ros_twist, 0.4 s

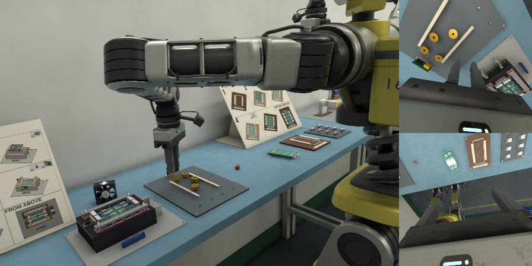R 298 -286 362, 0 0 -100, 0 -100 0, 110. L 425 260 100, 0 1 -100, -49 87 1, 22. Base. Camera -232 709 428, 73 -62 -28, -66 -75 -7

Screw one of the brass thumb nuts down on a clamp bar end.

right_twist: {linear: {x: 0.000, y: 0.000, z: 0.000}, angular: {x: 0.00, y: 0.00, z: 0.00}}
right_gripper: {position: 0.110}
left_twist: {linear: {x: 0.046, y: -0.175, z: -0.039}, angular: {x: -0.01, y: 0.00, z: 1.89}}
left_gripper: {position: 0.022}
cmd_vel: {linear: {x: 0.000, y: 0.000}, angular: {z: 0.000}}
